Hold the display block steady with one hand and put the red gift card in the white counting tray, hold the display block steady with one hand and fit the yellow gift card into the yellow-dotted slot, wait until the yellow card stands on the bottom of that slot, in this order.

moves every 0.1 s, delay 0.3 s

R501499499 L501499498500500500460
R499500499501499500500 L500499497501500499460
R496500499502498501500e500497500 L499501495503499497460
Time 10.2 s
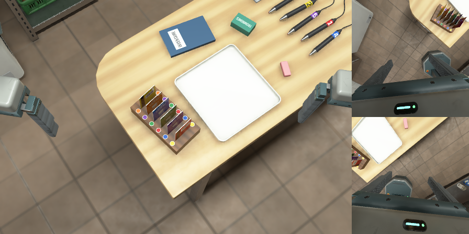C569 R584681317500600500599500484128e638632254 L427667311500600500599500484128e390578236

R490502499504496502500e501494499 L497503492506497494479
R484503499507494502500e504495497 L495506487510495490500
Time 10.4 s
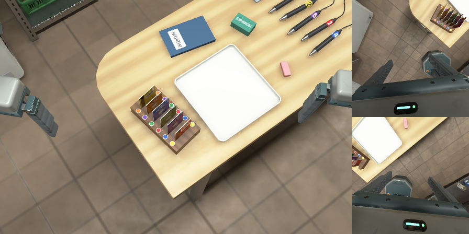C569 R584681317500600500599500484128e638631254 L427667311500600500599500484095e390578236

R478506499510492503500e502501499 L494508483512494486500
R472506500512491504500 L493507482514493484500
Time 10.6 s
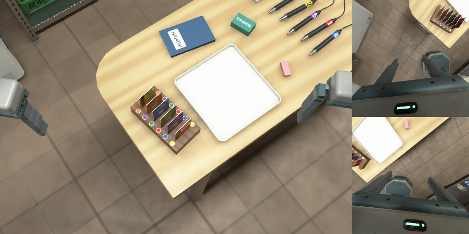C569 R582681318499600502599501486128e639630254 L427667310503600503599498485074e387579234

R472508500512490504500 L493509482513493484500
R474507501511491504500 L494507484512494486500
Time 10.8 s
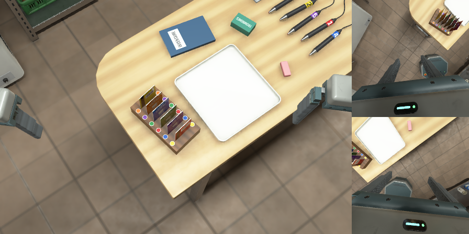C569 R578682318497600508600503491128e639630254 L425669307512599512599489488074e379585226

R477507501510491504500 L496507486511495487500e463582465
R481505501508493504500e501512500 L498505487509496490500e472600479
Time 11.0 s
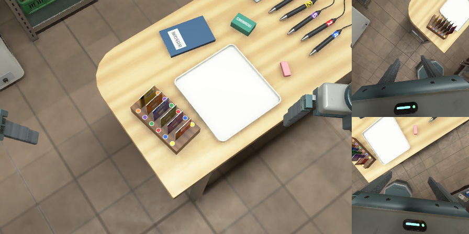C569 R574683318495599514600505496128e640631253 L424670304519596519598482491074e370595217

R485504500507494503500e500513500 L500505490507496492500e483613493
R487503499505495502500e498515501 L501504493506497494500e498611505
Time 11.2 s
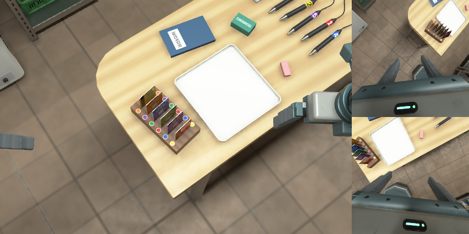C569 R568685318492598520600508503128e640633253 L422672302528592527596473493074e363608210

R489503500505496502500 L502504494505497494500e507591507
R489502500505496502500 L500504492505497495500e510572502
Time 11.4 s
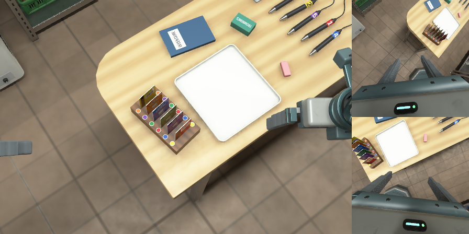C569 R566685318490597523599509506128e641635253 L422672301531590531595470493074e359629208

R486503499507494502500 L502507490505494493500e513566496
R479505499509492503500 L508511489507490490500
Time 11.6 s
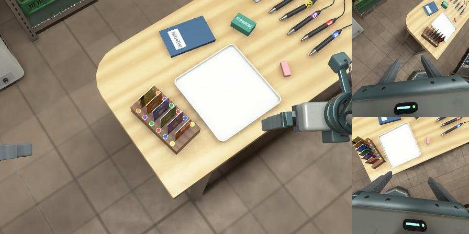C569 R564686319488596526599510509128e641637253 L423673300534587536594465494074e360647210

R472507499511490504500 L521516493506486490500
R469508500513489504500 L536520501502484492500
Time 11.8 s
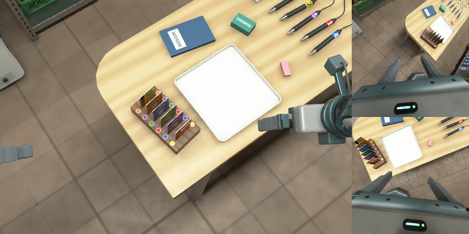C569 R561687319486594530599511513128e641638253 L423674299537584540592462496074e362659209

R472506500512490504500 L544518507498485496500
R478505500510492504500 L543514509495488499500
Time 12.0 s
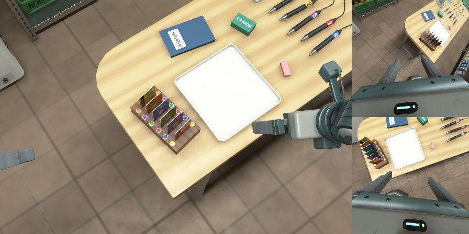C569 R556688319482592535597512520128e641640253 L427678298538580546590456502074e366671207

R482504500508493503500 L536510509494491500500e500474531
R483503499507494503500 L531508509494492501500e507486537
